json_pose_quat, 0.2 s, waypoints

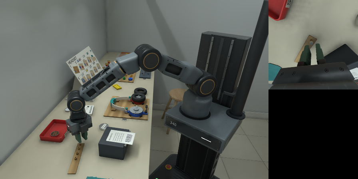R 553 -299 47, -1 1 -100, -100 9 1, 18. Base. Camera 898 312 621, -67 -59 -44, -67 74 3
{"arm": {"position": [0.553, -0.299, 0.047], "rotation": [0.003, 0.674, -0.739, -0.006], "gripper": 0.018}, "base": [0.000, 0.000, 0.000]}

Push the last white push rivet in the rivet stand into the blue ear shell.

{"arm": {"position": [0.557, -0.300, 0.037], "rotation": [-0.001, 0.683, -0.731, -0.001]}}
